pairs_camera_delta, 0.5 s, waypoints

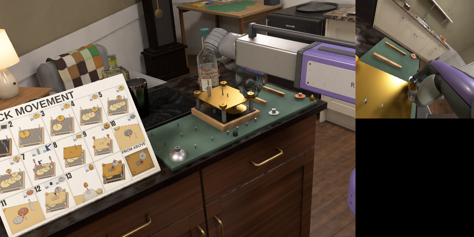R 244 -85 1214, 12 89 45, 94 -25 23, 17, tips 15 31 121, 24 64 123, 6 63 123, -8 28 65, -17 31 57. Base. Camera 599, -12 -89 -45

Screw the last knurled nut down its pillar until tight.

position x=-1 y=+0 z=+0 rotation rx=-0.2 ry=+0.1 rz=-0.1 grip=+9 thumb thumb_x=+0 thumb_y=-5 thumb_z=+0 index index_x=+0 index_y=+6 index_z=+0 middle middle_x=+0 middle_y=+6 middle_z=+0 ring ring_x=+0 ring_y=+0 ring_z=+1 little little_x=+0 little_y=-1 little_z=+1 | base forward=+0 left=-1 turn_left=+0.0
